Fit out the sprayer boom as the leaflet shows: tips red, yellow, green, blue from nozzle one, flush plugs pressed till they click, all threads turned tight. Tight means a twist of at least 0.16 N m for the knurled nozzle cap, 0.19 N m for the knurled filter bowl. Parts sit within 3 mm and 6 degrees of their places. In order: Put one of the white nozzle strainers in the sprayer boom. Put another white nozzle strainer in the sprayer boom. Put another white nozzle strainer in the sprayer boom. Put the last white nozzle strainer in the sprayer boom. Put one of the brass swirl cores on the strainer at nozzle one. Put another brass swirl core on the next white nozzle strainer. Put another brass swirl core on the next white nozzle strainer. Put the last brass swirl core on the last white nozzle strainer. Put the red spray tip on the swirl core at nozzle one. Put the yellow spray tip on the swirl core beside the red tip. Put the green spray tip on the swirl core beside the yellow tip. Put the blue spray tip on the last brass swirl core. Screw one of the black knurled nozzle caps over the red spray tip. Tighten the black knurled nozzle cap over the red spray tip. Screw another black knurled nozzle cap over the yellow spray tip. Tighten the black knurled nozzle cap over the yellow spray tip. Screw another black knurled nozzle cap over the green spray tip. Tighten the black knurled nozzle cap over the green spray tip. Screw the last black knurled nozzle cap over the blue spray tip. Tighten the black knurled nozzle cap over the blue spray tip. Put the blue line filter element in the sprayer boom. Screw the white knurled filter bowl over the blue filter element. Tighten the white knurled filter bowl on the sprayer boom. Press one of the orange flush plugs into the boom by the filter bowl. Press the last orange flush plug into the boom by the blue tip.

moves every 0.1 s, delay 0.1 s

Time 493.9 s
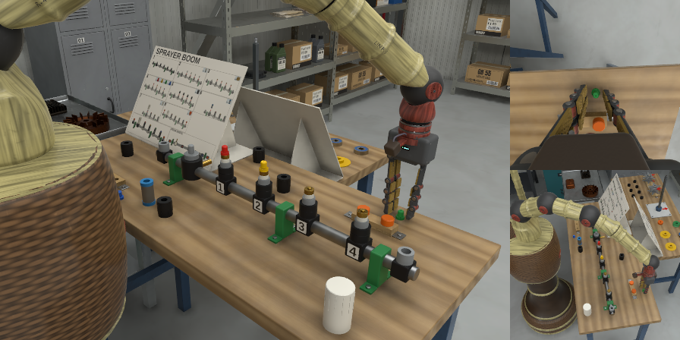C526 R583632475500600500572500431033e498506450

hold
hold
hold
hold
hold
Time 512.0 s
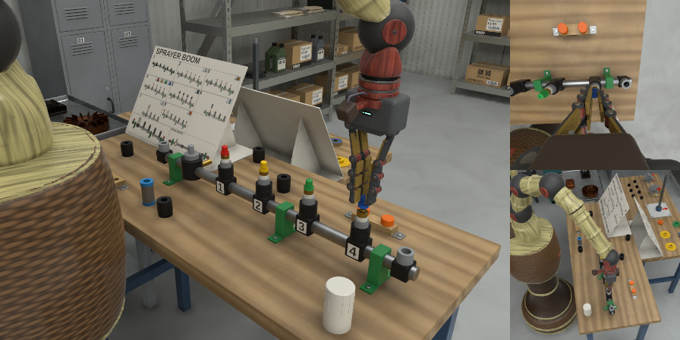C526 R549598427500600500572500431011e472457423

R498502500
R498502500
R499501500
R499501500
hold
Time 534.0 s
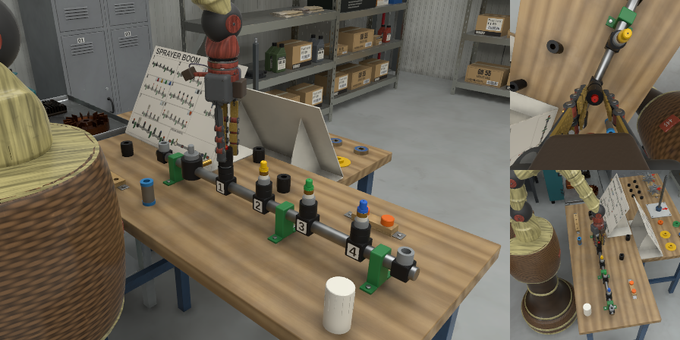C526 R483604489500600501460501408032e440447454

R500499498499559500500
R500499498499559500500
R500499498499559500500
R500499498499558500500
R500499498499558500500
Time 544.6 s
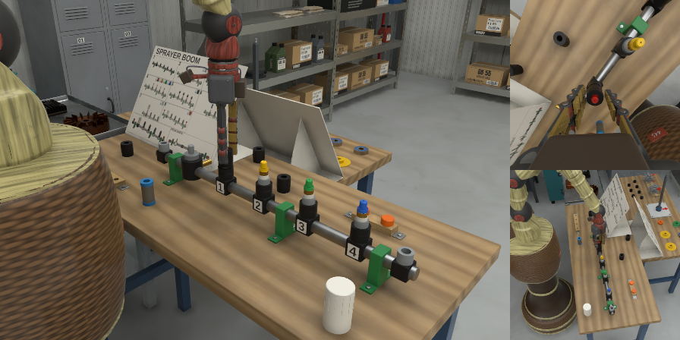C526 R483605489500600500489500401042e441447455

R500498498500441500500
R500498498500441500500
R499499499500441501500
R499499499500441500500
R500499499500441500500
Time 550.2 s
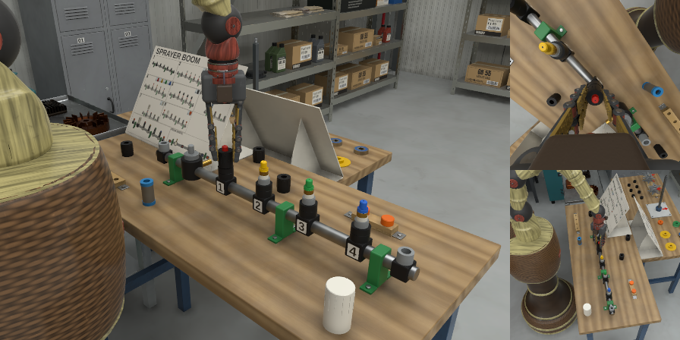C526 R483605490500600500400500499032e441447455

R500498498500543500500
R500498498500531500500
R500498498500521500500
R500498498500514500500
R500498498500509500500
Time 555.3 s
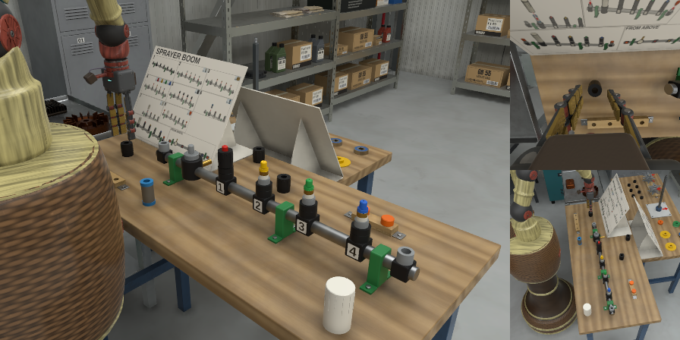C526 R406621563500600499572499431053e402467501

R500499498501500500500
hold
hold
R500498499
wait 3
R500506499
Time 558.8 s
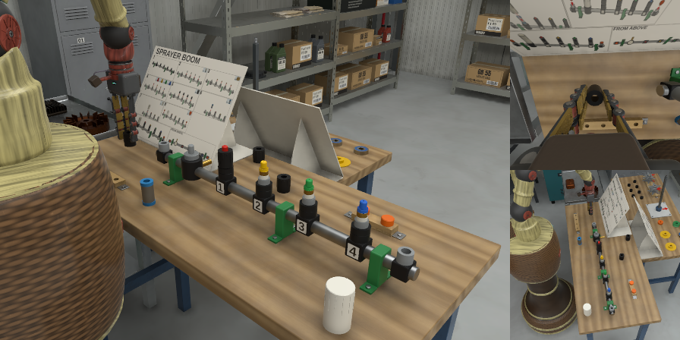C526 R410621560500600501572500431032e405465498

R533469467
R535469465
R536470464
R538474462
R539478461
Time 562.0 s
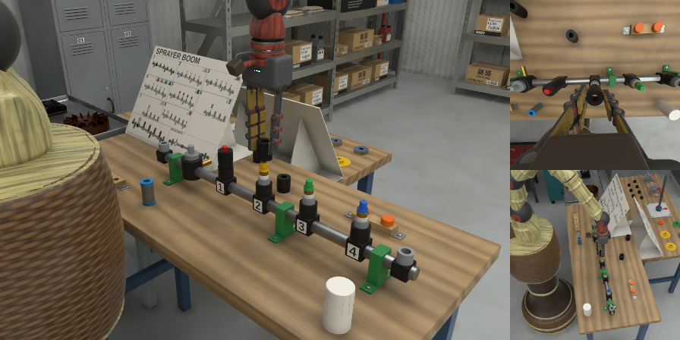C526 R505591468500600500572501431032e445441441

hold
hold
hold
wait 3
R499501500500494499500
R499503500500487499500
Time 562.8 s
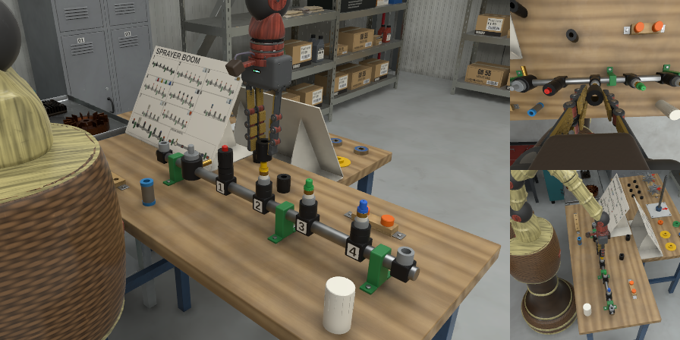C526 R505591468500600500573501431032e445441441

R499506499500476500500
R500508499500466500500
R500510499500458500500
R499511500501455500500
R499511499501457500500
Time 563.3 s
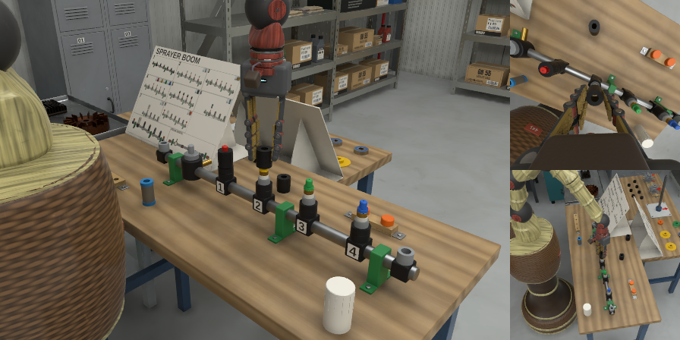C526 R505596469500600500598500479032e447443442

R499511499500462499500
R499509499500474499500
R499507499500487500500
R499504499500499500500
R499502499500507500500
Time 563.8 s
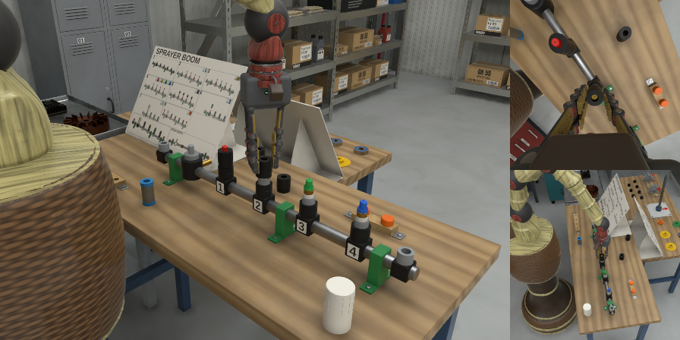C526 R505601469500600500597500526032e450446444

R499501499500520500500
R499501499500533500500
R499501499500544500500
R499501499500550500500
R499501499500551500500
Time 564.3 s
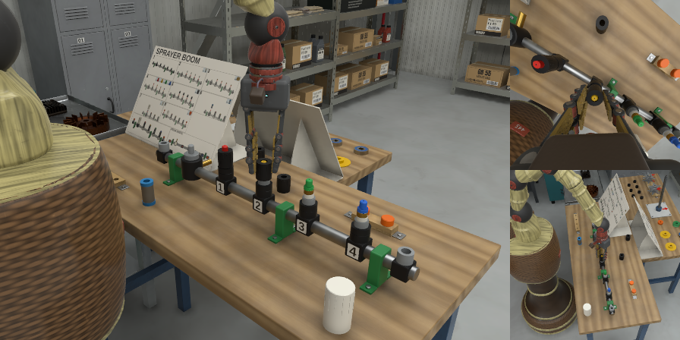C526 R505602469500600500599500484032e451447444

R499501499500549500500
R499501499500540500500
R499502499500529500500
R499501499500516500500
hold
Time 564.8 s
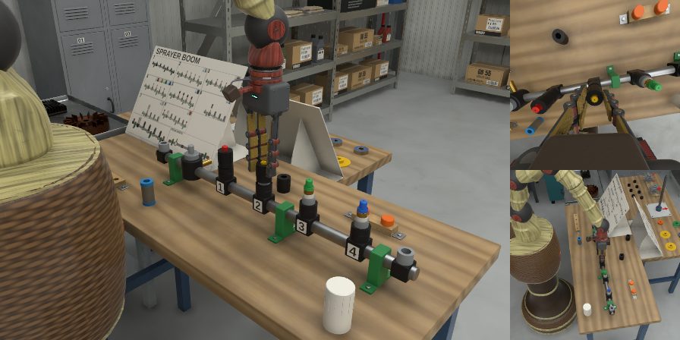C526 R505604469500600500558500419032e452448444

hold
hold
R499500499500507500500
R499499499500516500500
R499499499500523500500
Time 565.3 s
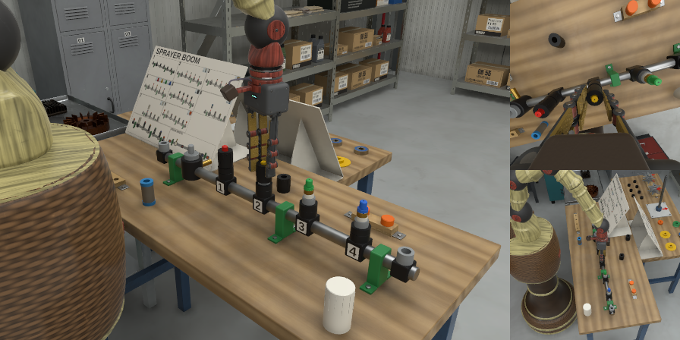C526 R505604468500600500550500413032e452448444

R499499499500529500500
R499499499500541500500
R499499499500552500500
R499499499500557500500
R499499499500558500500
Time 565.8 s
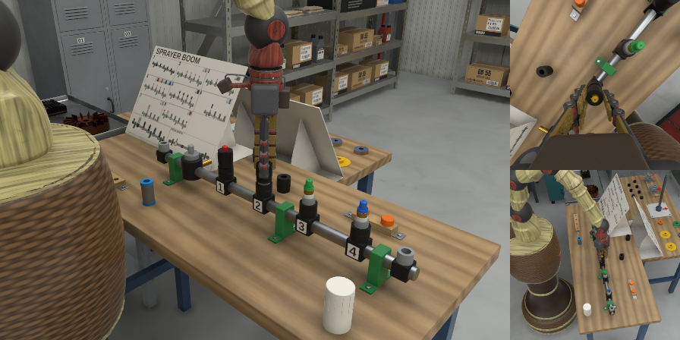C526 R505604468500600500483500401032e452448444

R499499500499559500500
R499499500499559500500
R499499499499559500500
R500499499500559500500
R500499499500559500500
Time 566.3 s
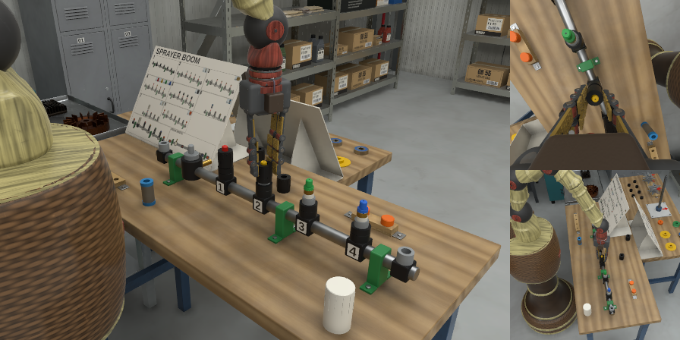C526 R505604468500600501406501465032e452448444

R500499499499559500500
R500499499499559501500
R500499499500557501500
R500499499500548500500
R500499499500536500510
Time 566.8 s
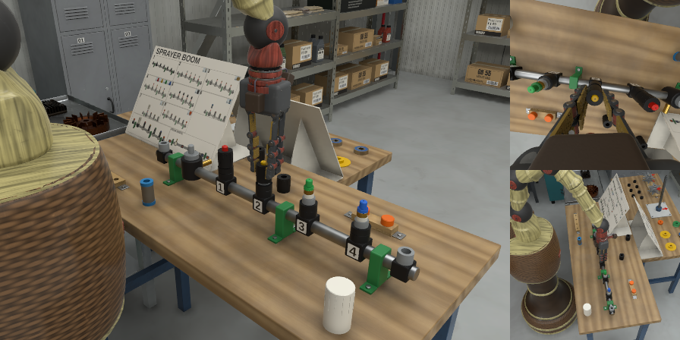C526 R505604469500600500421500561032e452448444

R500499499500520500500
hold
hold
hold
hold
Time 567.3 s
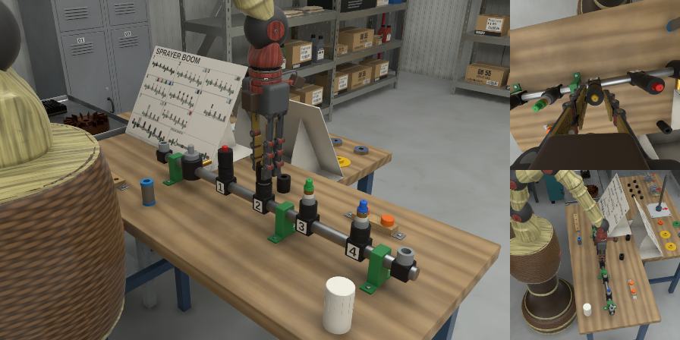C526 R505604469500600500438500579037e452448444

hold
hold
R499498499500496500500
R499499499500477500500
R499499499500457500500
R499499499500445500500
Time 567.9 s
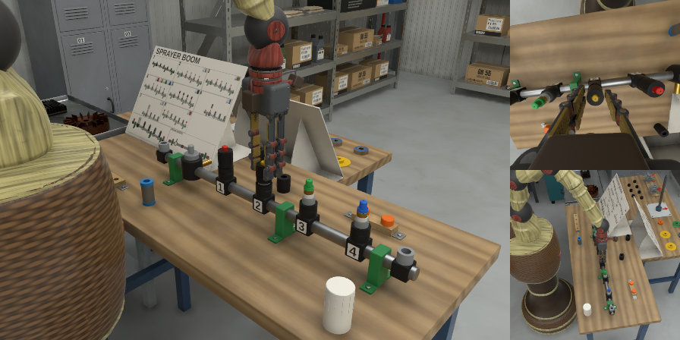C526 R505604468500600500429500571042e452448444

R499498499501442500500
R499498499501441500500
R499498499500441500500
R500499499500441500500
R500499500500441501500
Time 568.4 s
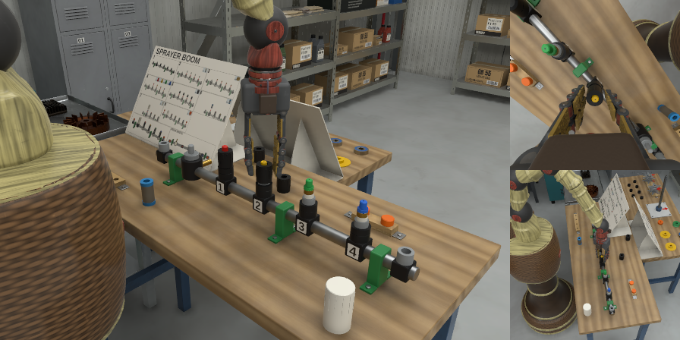C526 R505604468500600500403501477042e452448444

R500499499500441501500
R499498499501441500500
R499498499501441500500
R499498499501441500500
R499499499500441500500
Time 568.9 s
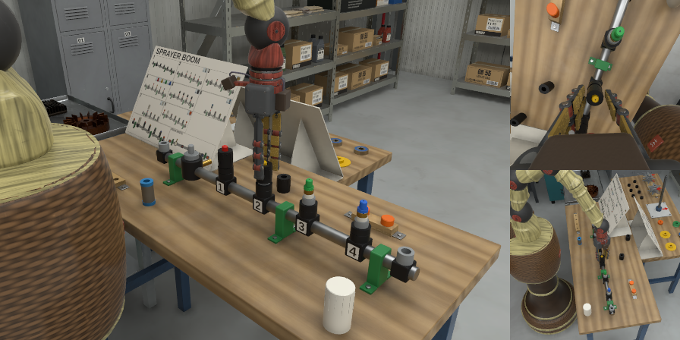C526 R505604468500600500471500404042e452448444

R499499499500441500500
R500499500500441500500
R500498500501442500500
R499498499501442500500
R499498498501441500500
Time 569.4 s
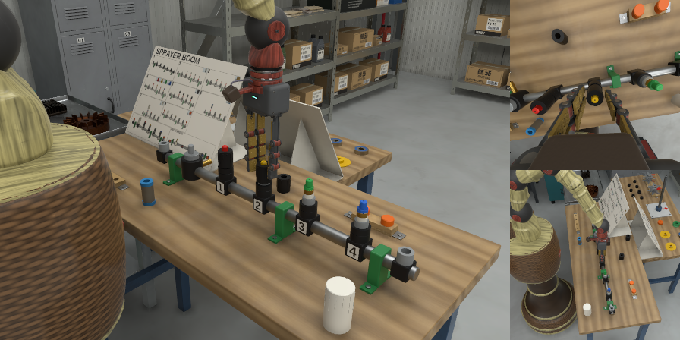C526 R505604469500600500560500420042e452448444

R499499499500441500500
R500499499500441499500
R500499500500441500500
R499498499501441500500
R499498499501441500500
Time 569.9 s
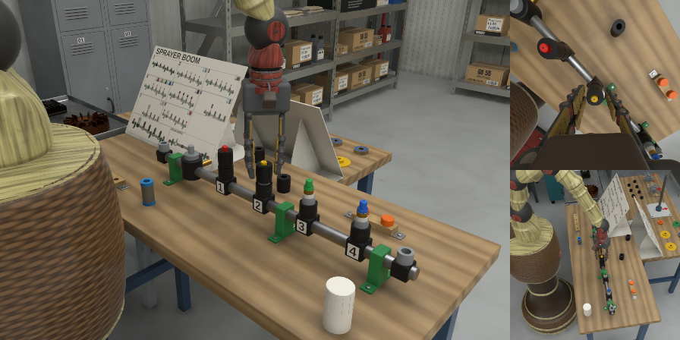C526 R505604468500600500598500521042e452448444

R499498499501441500500
R499499499500442500500
R499499500500446500500
R499499500500465500500
hold
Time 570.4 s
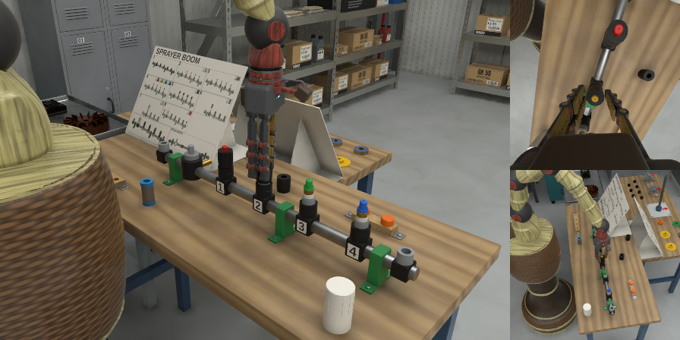C526 R505604468500600500533500594042e452448444

R500498499501498500500
hold
hold
R499499499500500500460
R499499499500500500460
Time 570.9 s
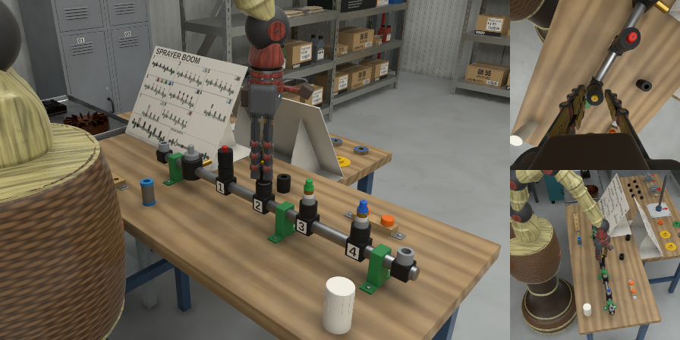C526 R505604469500600500521500598042e452448444

R499498499500500499460
hold
R499498499500500500500
R499499499500500500460
hold
hold
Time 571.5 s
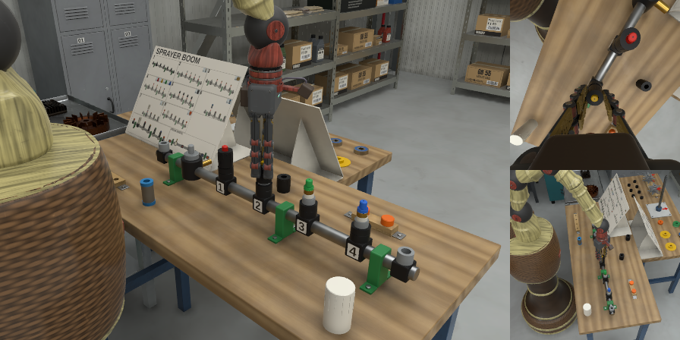C526 R505604469500600500521499598032e452448444

hold
hold
R499499499500504500500
R499499499500523500500
R499499499500543500500
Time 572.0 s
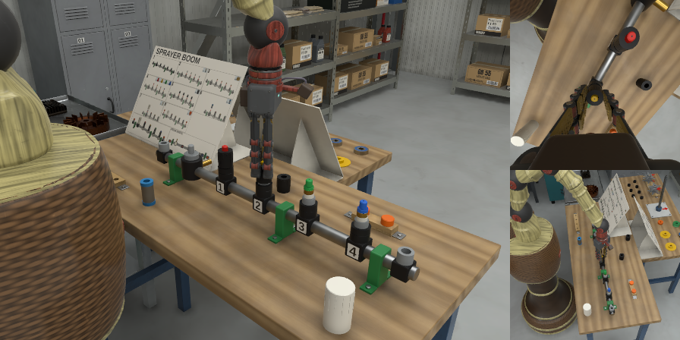C526 R505604469500600500525499597032e452448444

R499499499500555500500
R499499499499558501500
R499499499500559501500
R499499499500559500500
R499499499499559500500
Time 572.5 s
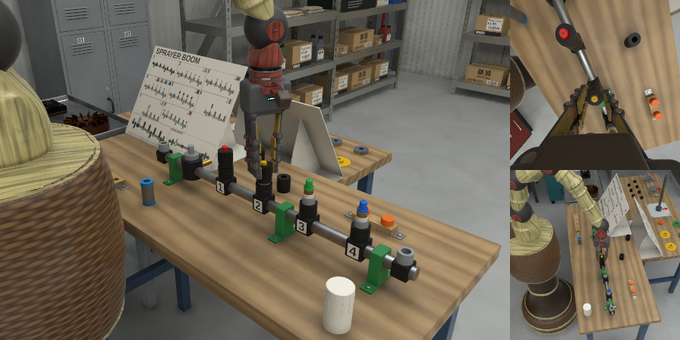C526 R505604469500600501594499533032e452448444

R499499499500559501500
R499499499500559501500
R499499499500559500500
R499499499500559500500
R499499499500559501500
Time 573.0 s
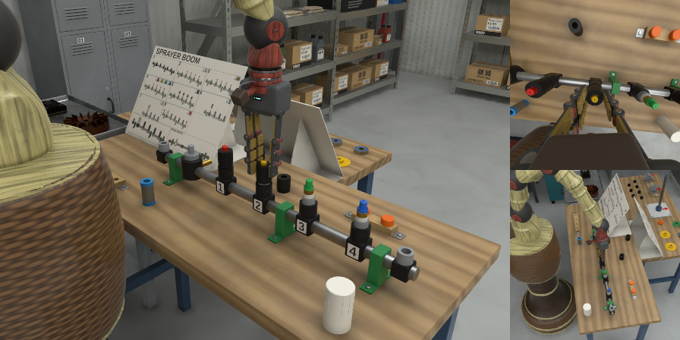C526 R505604469501600500576500435032e452448444

R499499499500559500500
R499499499500559500500
R499499499500559500500
R499499499500559500500
R499499499500559500500
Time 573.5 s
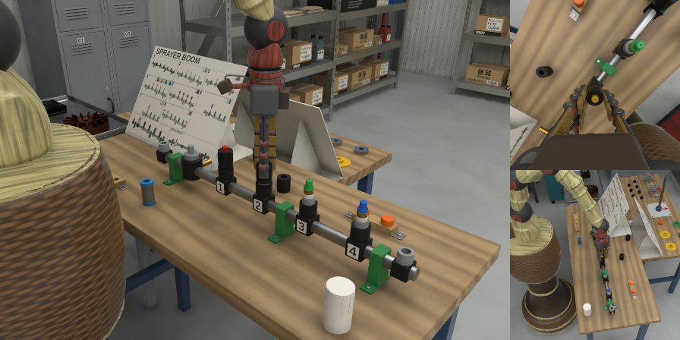C526 R505604468500600500493500400032e452448444

R499499499500559500500
R499499499499559500500
R499499499499559501500
R499499499500559501500
R499499499500559501500
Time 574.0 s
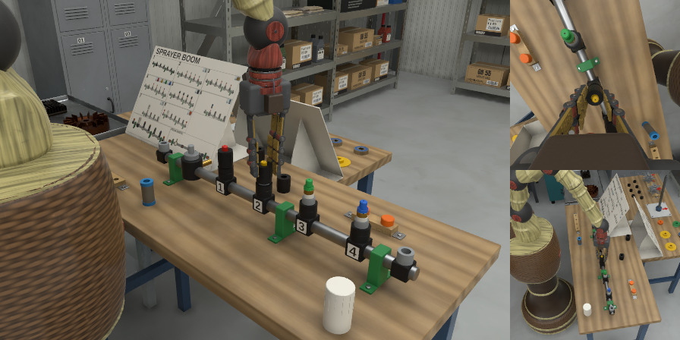C526 R505604468501600500406501466032e452448444

R500499499500559501500
R500499499499559501500
R500499499499559501500
R500499499500555500510
R500499499500535500500
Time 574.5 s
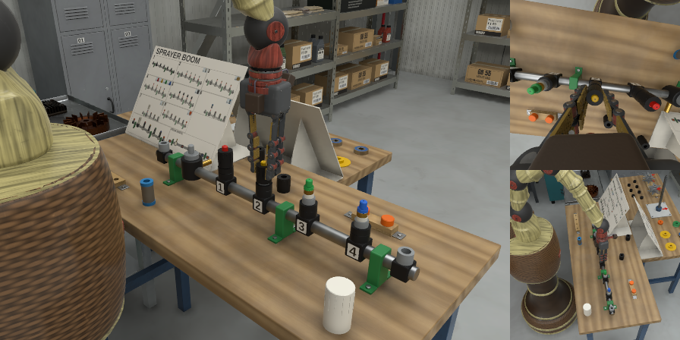C526 R505604469500600500417500556032e452448444

R500499499500514500500
hold
hold
hold
R499498499500496500500
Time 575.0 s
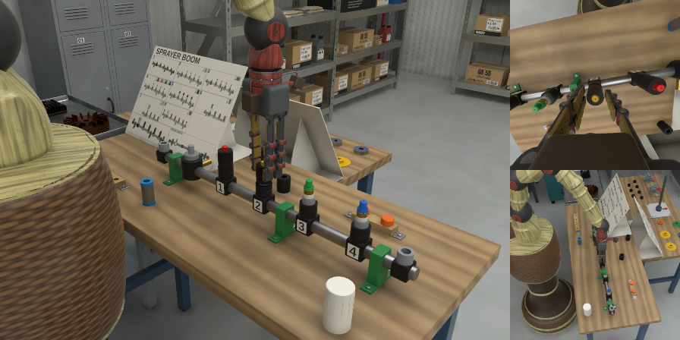C526 R505604469500600500438500579042e452448444

R499498499500477500500
R499498499500456500500
R499499499501444500500
R499499499501442500500
R499498499500442500500
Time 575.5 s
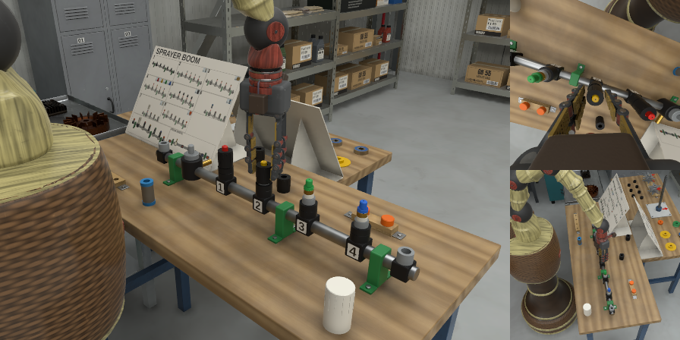C526 R505604468500600500404500529042e452448444

R499498499500441500500
R499498500500441500500
R500499499500441500500
R500499499500441500500
R499499499500441501500
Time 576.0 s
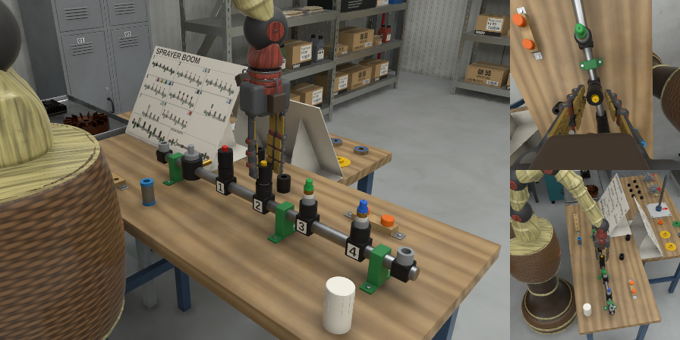C526 R505604468501600500427500432042e452448444

R499498499500441501500
R500498499501441500500
R500498499501441500500
R499499499501442500500
R499499500500442500500
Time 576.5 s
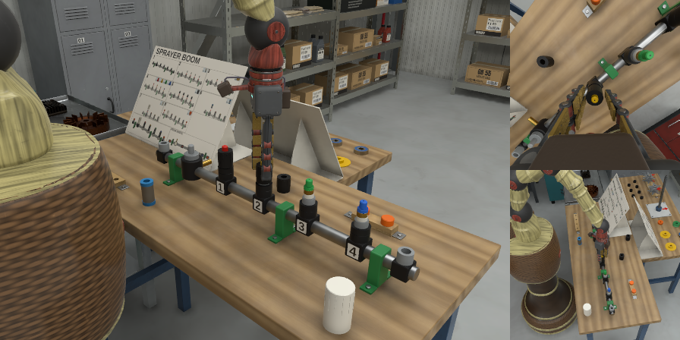C526 R505604468500600500522500403042e452448444

R499499499500441500500
R499498499500441500500
R499498499501441500500
R499498499501441500500
R500499499500441500500
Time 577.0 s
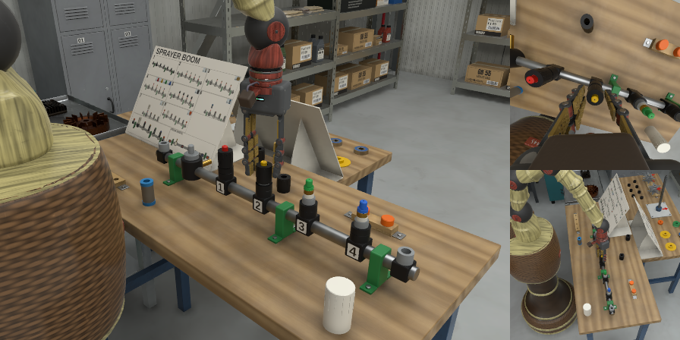C526 R505604468500600500595500470042e452448444

R500499499500441500500
R500499500501441500500
R499498500501441500500
R499498499501441500500
R499498499500442500500
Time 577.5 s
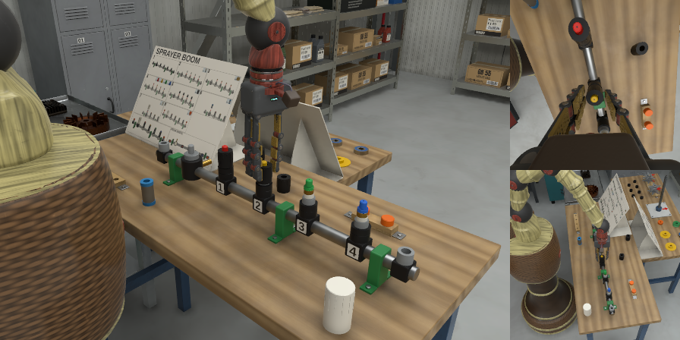C526 R505604469500600500574500567042e453448444

R499499499500446499500
R499499499500465500500
R499499499501486500500
hold
hold
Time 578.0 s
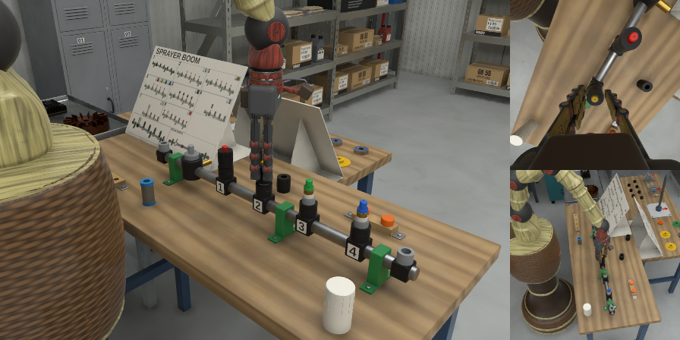C526 R505604468500600500520500598042e452448444

R499498499500501500460
R499498499500500500460
R500498500500500500460
hold
R499499499500500500460
